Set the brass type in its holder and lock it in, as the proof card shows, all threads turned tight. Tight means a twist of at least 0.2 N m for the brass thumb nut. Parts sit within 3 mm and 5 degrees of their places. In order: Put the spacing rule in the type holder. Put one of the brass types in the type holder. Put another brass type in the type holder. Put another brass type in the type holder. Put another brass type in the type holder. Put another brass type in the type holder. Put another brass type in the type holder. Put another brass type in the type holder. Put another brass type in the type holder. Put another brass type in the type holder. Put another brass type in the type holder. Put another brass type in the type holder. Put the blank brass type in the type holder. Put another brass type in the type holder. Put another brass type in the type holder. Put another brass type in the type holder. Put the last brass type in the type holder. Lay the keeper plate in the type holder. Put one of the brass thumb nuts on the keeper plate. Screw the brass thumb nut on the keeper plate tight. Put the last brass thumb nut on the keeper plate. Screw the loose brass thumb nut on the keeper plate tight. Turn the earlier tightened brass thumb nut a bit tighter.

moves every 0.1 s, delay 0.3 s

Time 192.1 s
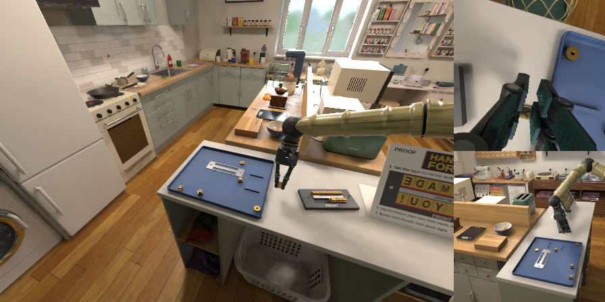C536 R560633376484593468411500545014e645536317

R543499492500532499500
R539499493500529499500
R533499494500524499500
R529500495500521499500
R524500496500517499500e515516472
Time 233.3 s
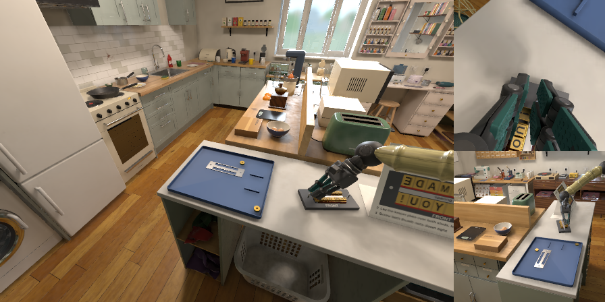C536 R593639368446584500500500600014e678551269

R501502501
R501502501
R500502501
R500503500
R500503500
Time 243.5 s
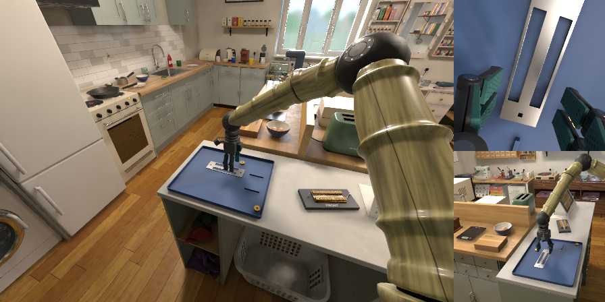C536 R508643420500600500537500593073e573519345

R499509500
R499513500
R499515500e499509505
R499514500e500509505
R500511500e499506503
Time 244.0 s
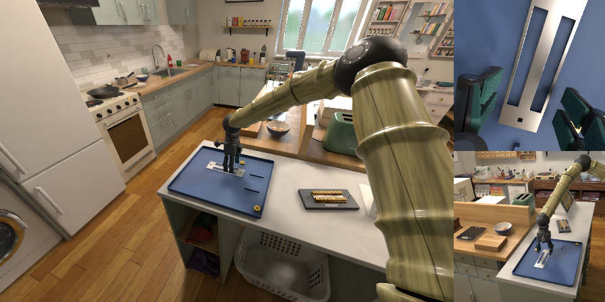C536 R508646420500600500537500593073e573520346

R500506500e499503501
R500503499e500502501
hold
R500500500500500500477
hold
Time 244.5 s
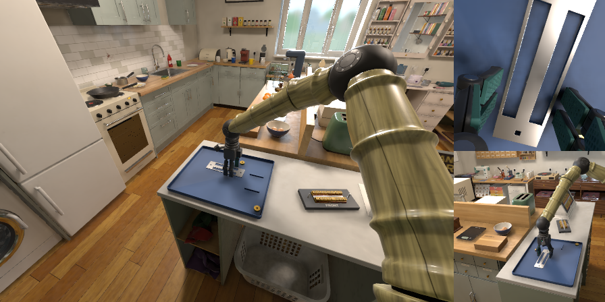C536 R508652420500600500537500593073e573524348

R499500500
hold
R499501499
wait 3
R499499499
R499495499
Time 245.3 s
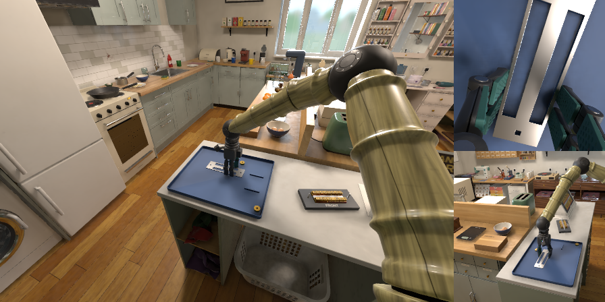C536 R508652420500600500538500593060e573524348

R499486500
R500476500
R502470499
R504470498
R512477495500499500500e516487490
R523485491500498500500
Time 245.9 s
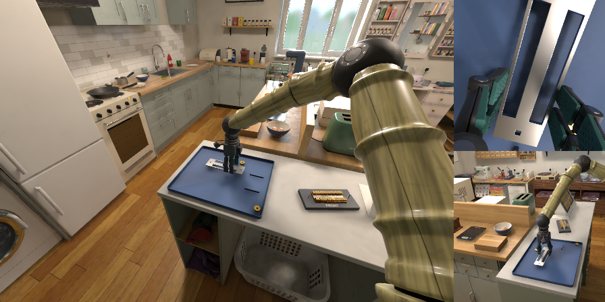C536 R508645420500600500537500593060e573521346

R537492485500497501500
R548496480500496502500
R556498476500495501500e552491478
R560498474500494501500e554493475
R561499474500494501500e555495472
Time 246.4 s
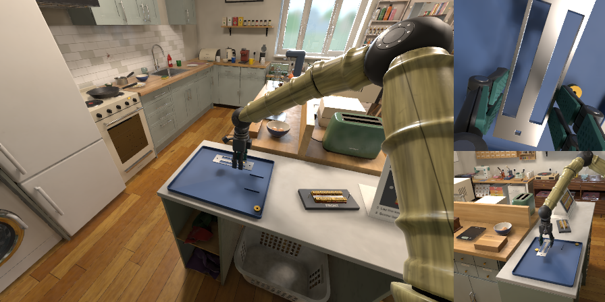C536 R521637415499600500534500594060e583513340

R562499473500494501500e554497469
R562498473500495501500e554499467
R562498474500495501500e552501465
R562499474500494500500e551504463
R562499474499494500500e551508460
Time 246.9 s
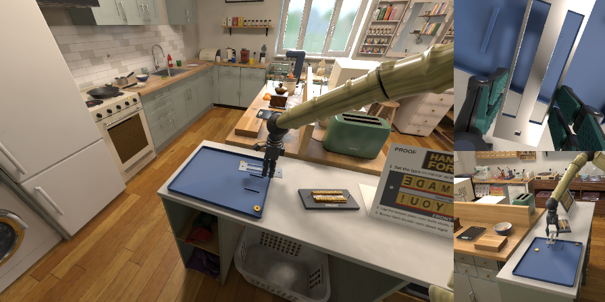C536 R553637401497600501523499597060e612509325

R560498475499495501500
R559498476500495501500
R553499477500495500500e540512460
R547499480500495500500
R540499483499496500500
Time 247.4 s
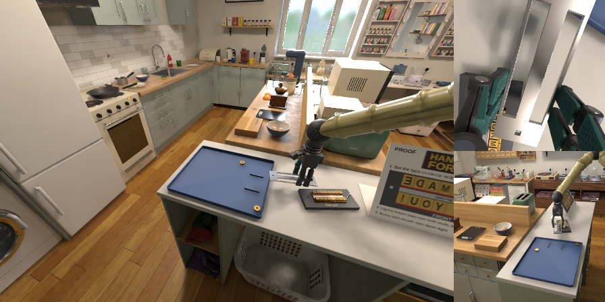C536 R586637387495600501513500599060e640512304

R535498486499497500500
R529498488500498500500
R525498490500498500500e517510478
R520499492e514510483
R516500494500499500500
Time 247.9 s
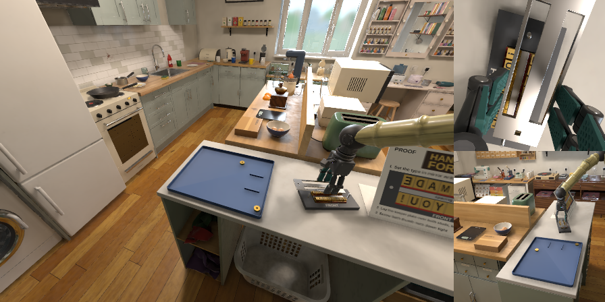C536 R609637377494600501505500600060e658518285

R512503495500499500500
R509505496500499500500
R505504497
R502502498
R501500499
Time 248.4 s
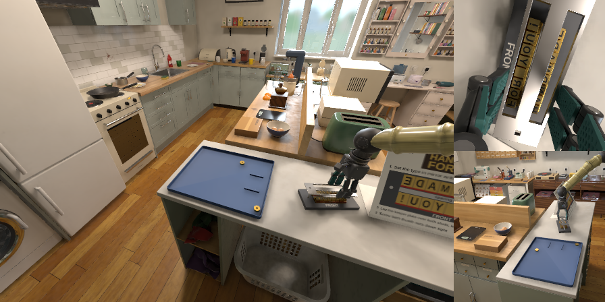C536 R618638373494600501502500600060e664523276

hold
R499499500
hold
hold
hold
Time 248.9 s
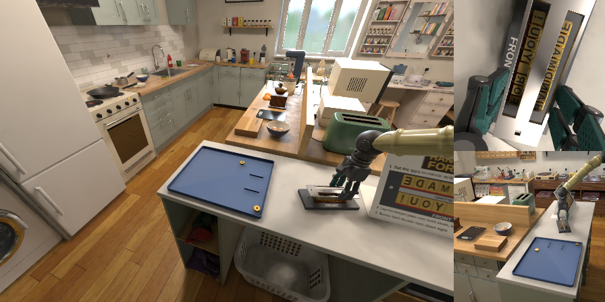C536 R620640373494600501502500600060e665524276

hold
R498498499
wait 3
R499499501500499500500
R499500501
R498501501
R499501500
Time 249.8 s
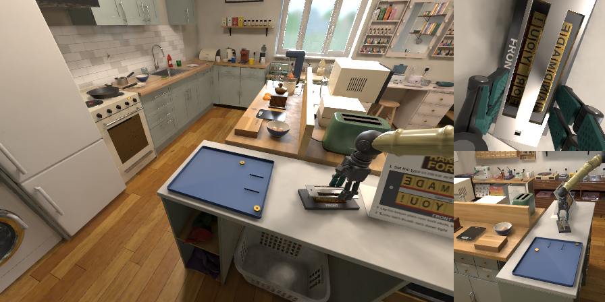C536 R619640372494600501502500600060e665524276

R499501500
R499502500
R499502500
R499502500
R499502499
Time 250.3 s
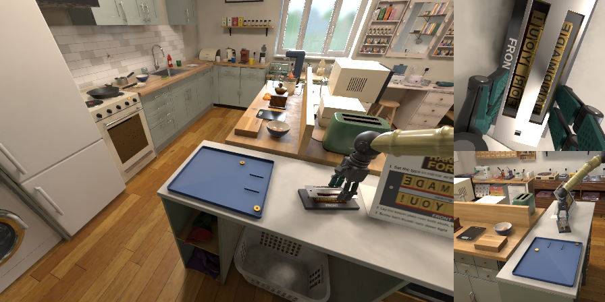C536 R619641373494600500501500600060e665524277

R500503499
R500502500
R499501500
R498500500500500499500
R498500499500500498500
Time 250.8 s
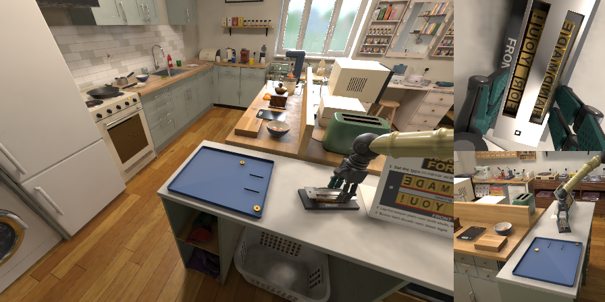C536 R619643373494600500501500600060e664524278

R499501499500500498500
R499501500500500498500
R499502500
R499502500500500499500
R499502499500500499500
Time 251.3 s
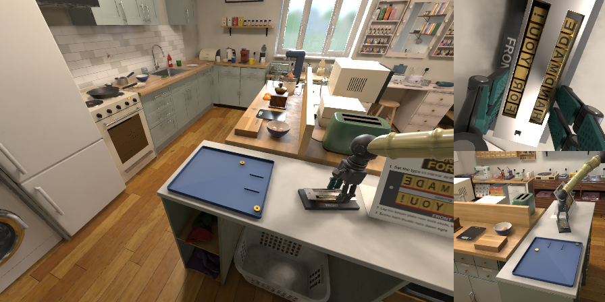C536 R619644373497600500501500600060e663523280

R499502499500500499500
R499502500e500502502
R499501500e501503501
R500500500e501502500
R500500499e501501499
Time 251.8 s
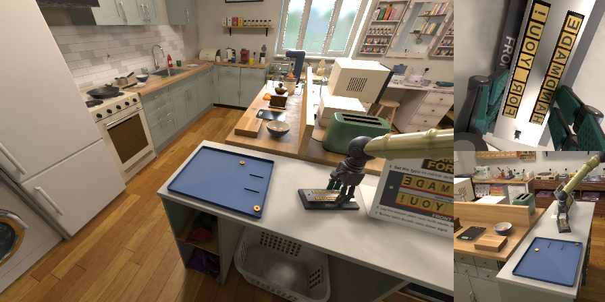C536 R619646373499600500501500600060e661522282

Re500501500
hold
R499499500
hold
hold
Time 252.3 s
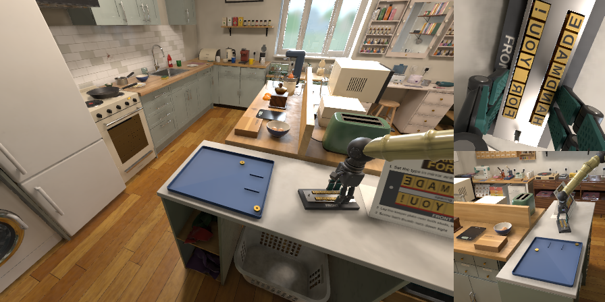C536 R619647373500600500501500600060e662523282

R499500500500500500512
hold
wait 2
R499498500
R499496500
R499491500e501499496
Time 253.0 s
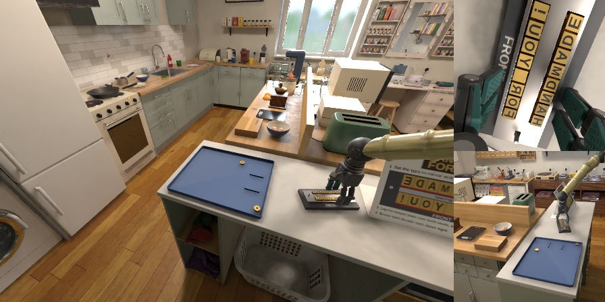C536 R619647373500600500501500600072e661522283

R500484499e502497492
R498479499500500499492e500494492
R493479499
R483484498499502500475
R471490497499505500500
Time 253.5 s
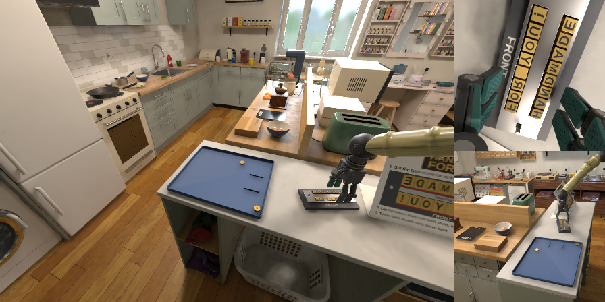C536 R619642373500600500501500600072e662522281

R458496495500507500479e481483517
R447499494500508500500e477482522
R441499492500509500500e470480527
R437499492500510500500e465478529
R435499492500510501500e461478530
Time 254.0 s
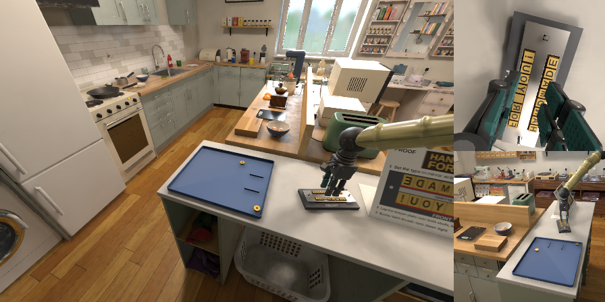C536 R604636371500600500509500600031e656515283

R436500492500510501500e458480530
R438500492500510501500e457481529
R440500492500510501500e456483527
R445499493500509501500e458486524
R451499494500508501500e462489520
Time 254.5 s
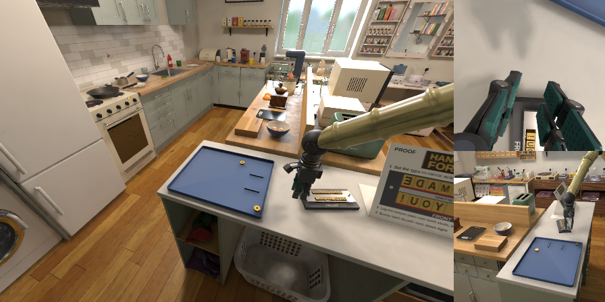C536 R571636367500600500527500596031e636502299

R457500495500507501500e466491516
R463500495500506501500e470493513
R469499496500505500500e475494511
R474499497500504500500
R478502497500503501500
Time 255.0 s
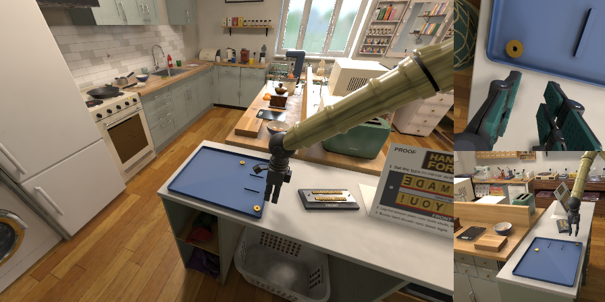C536 R544636364500600500542500591031e613494312

R482505498500503501500
R486509498
R490513498500502500500
R493513499
R495509500
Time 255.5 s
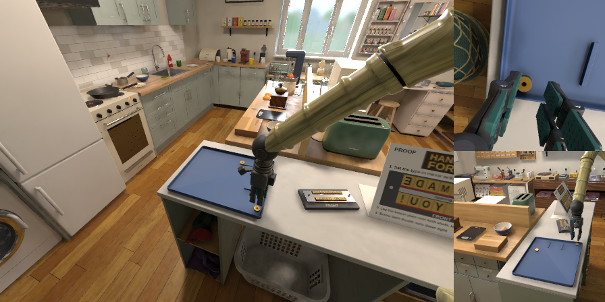C536 R532638363500600500548500588031e600492317

R497504500
R499501499
hold
hold
hold
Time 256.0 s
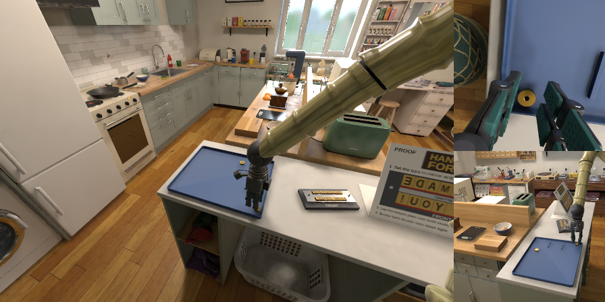C536 R529643362500600500549500587031e594494321

hold
hold
R500500500
hold
hold
R500500500
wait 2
R500501501
R499503501
R499508500e498504504
R499512500e496506507
R500514500e494506508
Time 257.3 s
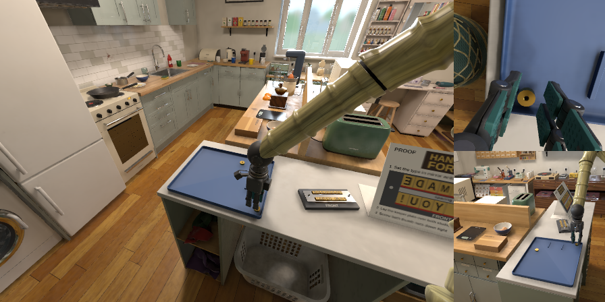C536 R529643362500600500549500587031e594494321

R500513500e493505508
R499509500501500500500e495503505
R500504500e497501502
hold
R500500500
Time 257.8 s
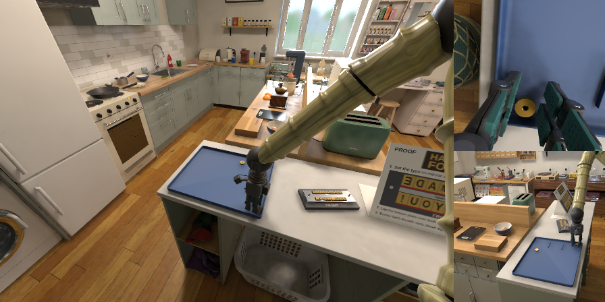C536 R529649362500600500549500587031e592497325

R499500500500500500488
hold
R500501500
hold
hold
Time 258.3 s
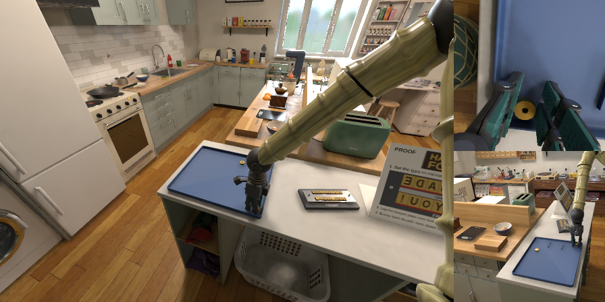C536 R529650363500600500549500587025e591497326

R500501500500500500491
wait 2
R500498500
R500495500
R500486499
R500478499
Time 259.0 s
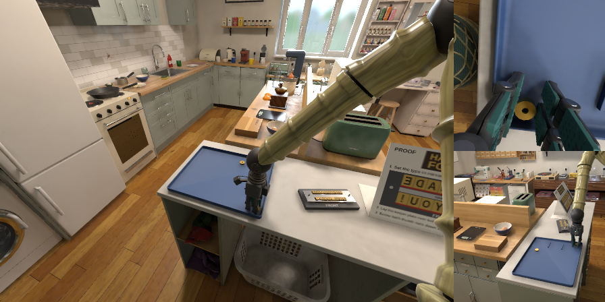C536 R529650363500600500549500587025e591497326

R500473500
R502474500499498500500
R507480501499493500500e524499488
R514489502500486500500e528506492
R522495503500479500500e535512493
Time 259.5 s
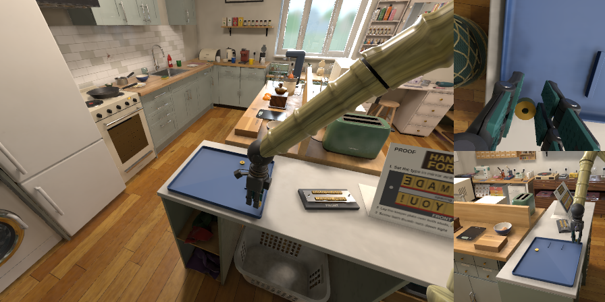C536 R529640363500600501549499587025e594493321

R529498503500472500500
R535500503500467500500
R539500503500464500500
R541500503500463500500e551525482
R542500504500463500500e550527480
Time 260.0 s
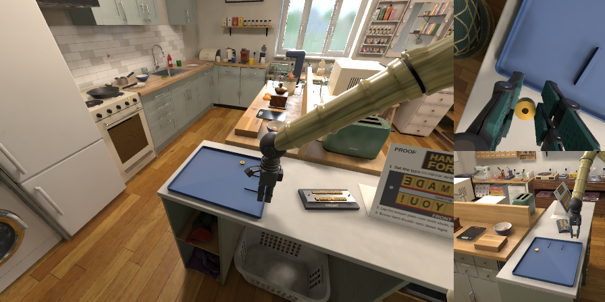C536 R540636364500600500513500599025e612497315

R542500504500464500500e544525479
R541500504500465499500e539523478
R537500504500468499500
R534500504500472499500
R530500505500476499500
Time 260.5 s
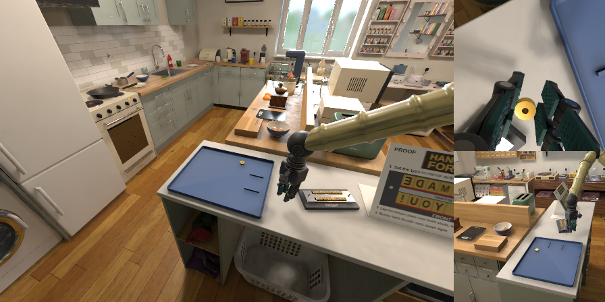C536 R563636366499600500448499585025e638510304

R526500504500479499500
R521499503501483500500e517513486
R518499503501486500500e515513488
R515500503500488500500
R512501502500490499500
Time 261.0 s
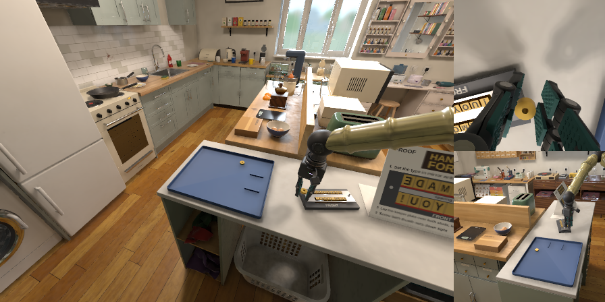C536 R580636368500600500415500552025e653519294

R508503501500493499500
R505505501500495500500
R504505501500496500500
R502503501
R501501500
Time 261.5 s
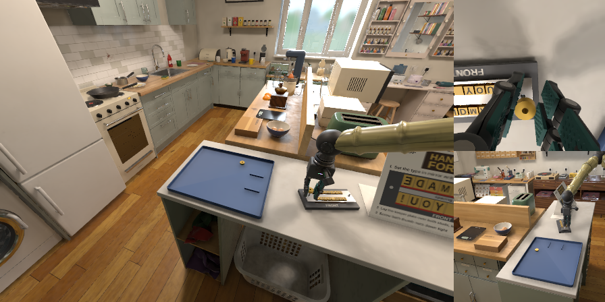C536 R587637369500600501406500535025e659524290

hold
hold
hold
R499500500
hold
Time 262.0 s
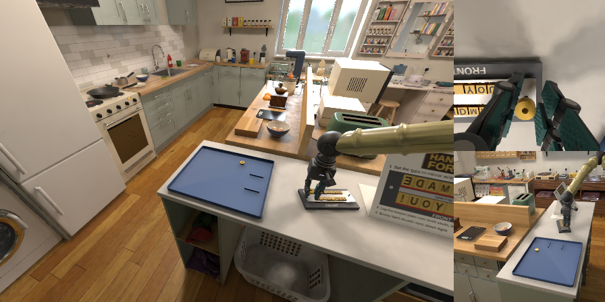C536 R588638369500600501406500533025e659525290

R499500500501499500500
R500501500
R500502500
R499503500
R499503500
R500502500
R500502499
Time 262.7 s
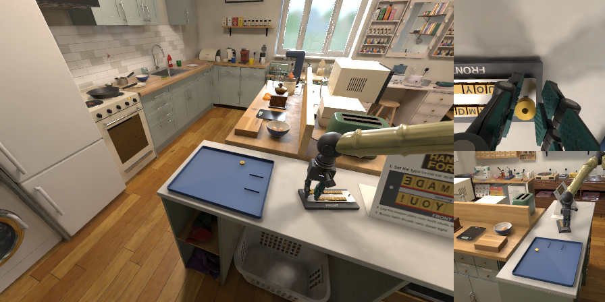C536 R588639369500600501405499532025e659526290

R499503499
R499504500
R499503500
R499503500
R499502500
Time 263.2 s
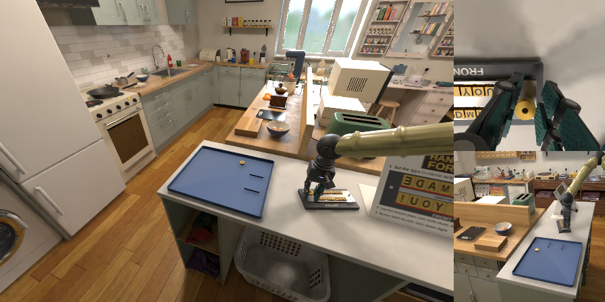C536 R588641369500600501405499532025e659526291

R500502500
hold
hold
hold
R499501500500500500510
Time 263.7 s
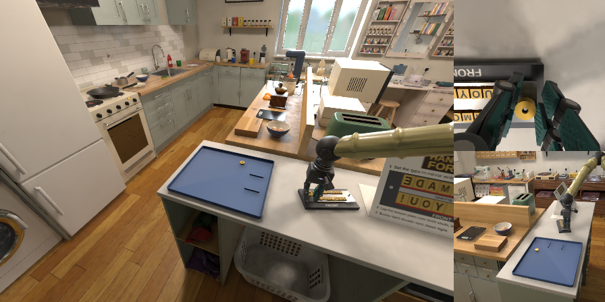C536 R588643369500600501405500532025e659526292

R499501500500500500508
hold
hold
R500499501
R501499504
R502499507e500503503
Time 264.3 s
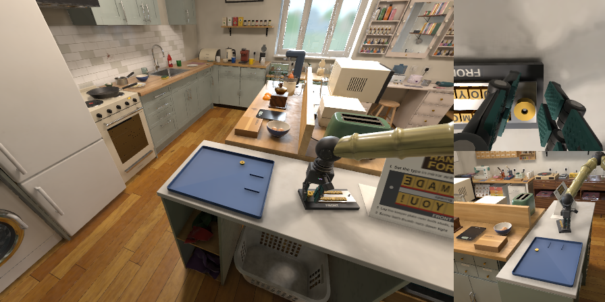C536 R588643369500600501405500532033e659526292

R502499508e500503503
R502500507
R501500505
hold
hold
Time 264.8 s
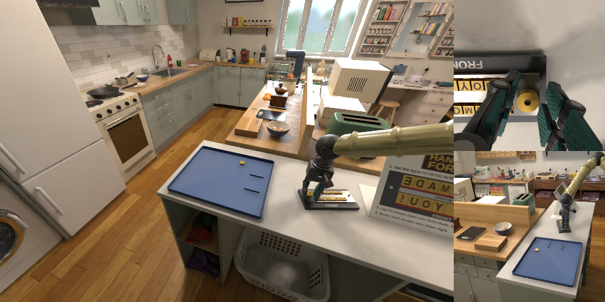C536 R589643372500600501405500532033e659527293

R500500500500500500487
hold
hold
hold
hold
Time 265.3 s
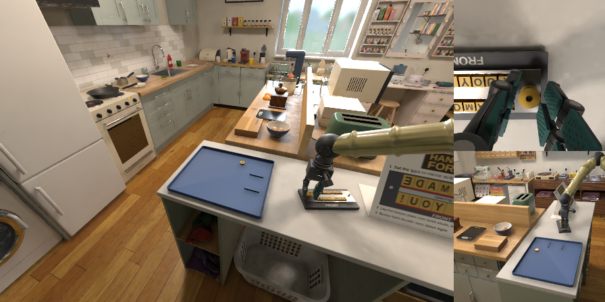C536 R590643373500600501405500532025e658527293

R499499500500500500496
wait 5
R498499500
hold
hold
R499499500500509500500
R499499500500519500500
R499499499500533500500e495493501
R499499500500546500500
R499499500500552500500e491487502
R499499500500553500500
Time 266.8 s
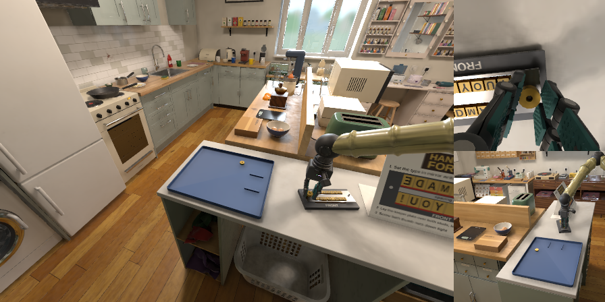C536 R589643373500600501410500544023e657526294

R500499500500553500500e489484503
R500499500500553500500e487483503
R500499500500553499500e485482504
R500499500500553499500
R500499500500554500500e481479505
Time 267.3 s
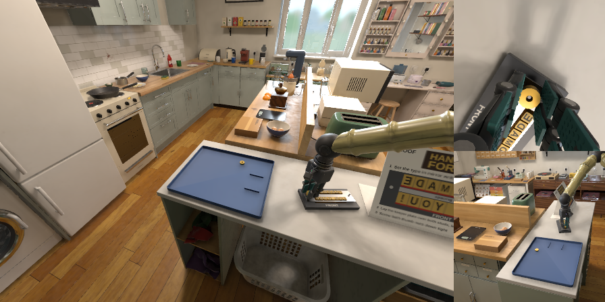C536 R589643373500600501482499598023e652519295

R500499500500555500500e479478505
R500499500500555499500e476477506
R500499500500555499500
R500499500500556499500e469474507
R500498500500557499500
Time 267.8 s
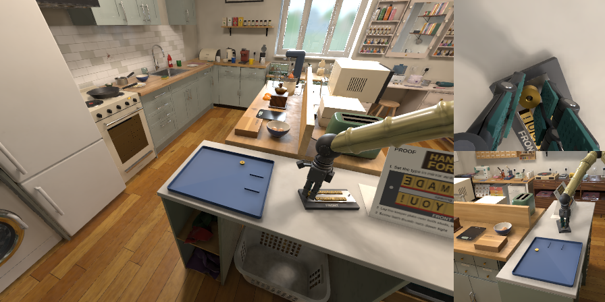C536 R589643374499600501574500568023e643509298

R500498500500557500500e462474509
R501498500500558500500e460475510
R501498500500558499500e457476510
R501498500500559499500
R501498500500558499500e453481510
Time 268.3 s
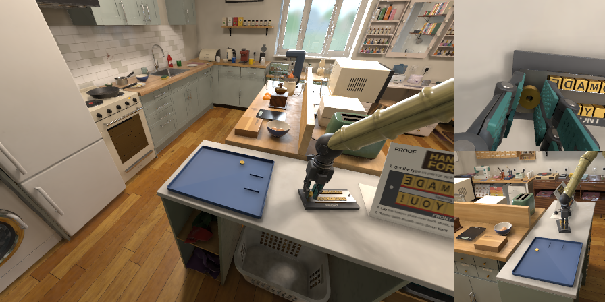C536 R589643373499600501595501469023e626496302

R501498500501556499500
R501498500501549499500
R501498500500536499500e472492506
R501498500500520499510
R501498500500500500500
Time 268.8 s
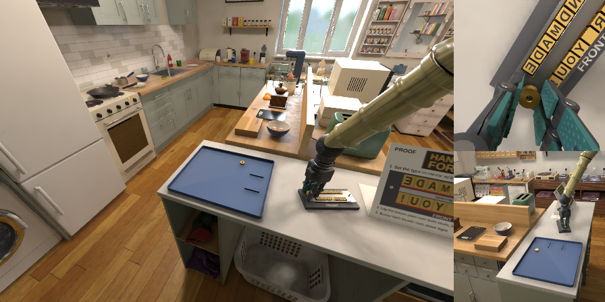C536 R589643373499600501517501402023e603485308

R500499500500481500500
R499500499500463500500
R500501499499451499500e536511492
R500500499499444499500
R500500500500442500500e545518490
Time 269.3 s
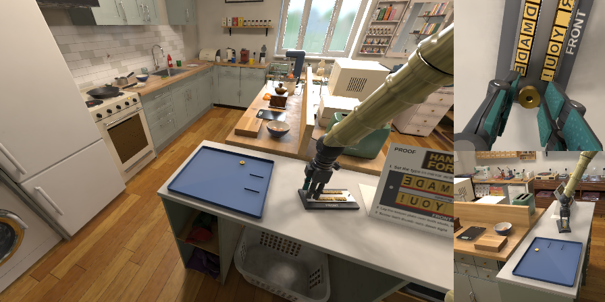C536 R590643374500600501495501400034e598484309

R499500500500441500500e547521489
R499500500500442500500
R499500500499441500500e542526490
R499500500499442499500e539527491
R499500500500442500500
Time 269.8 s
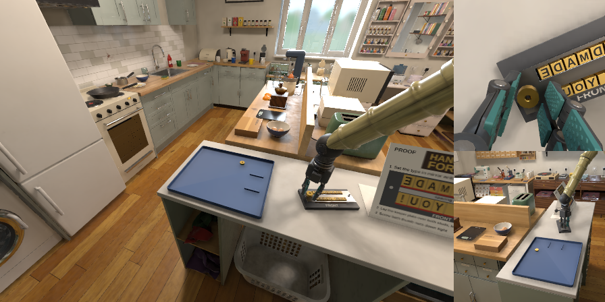C536 R590643373500600501583501444034e620492303

R499500499500444500500
R499500499500445500500e526523493
R499500500500446500500
R500500500500447500500e521522494
R500500500500447500500
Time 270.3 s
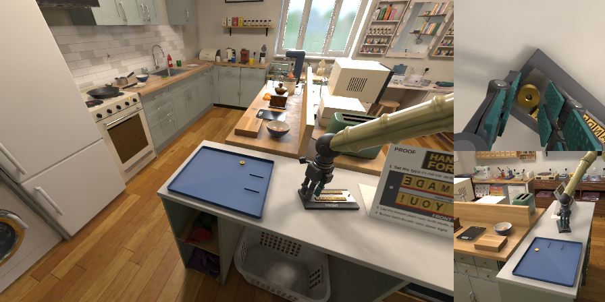C536 R589643373500600501588499547034e640506298

R499500500500447500500e517520496
R499500500500446499500
R499500499500447499500e513518497
R499500500500447500500
R499500500500448500500e511516497
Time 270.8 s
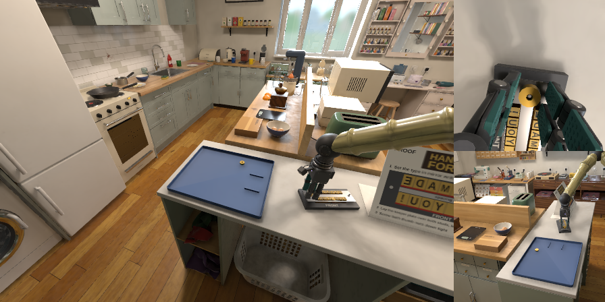C536 R589643373500600501507499600034e651517295

R499500500500449500500
R499500500499449500500e509513498
R499499500500448500500
R500500499500449500487e508512497
R499499500500459500500
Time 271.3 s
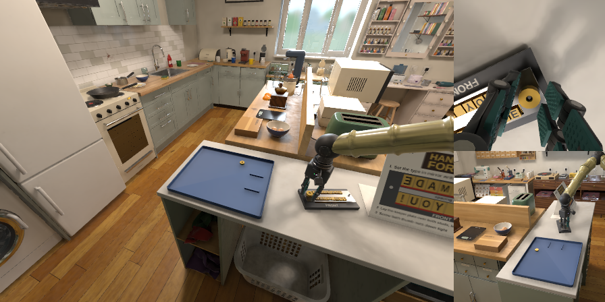C536 R589643373500600501420499561034e657525294

R499500500500474500500
R499500500500494500500
R499500500500513500500e500500500
R499500500500532500496
R499500500500546500500e495491501
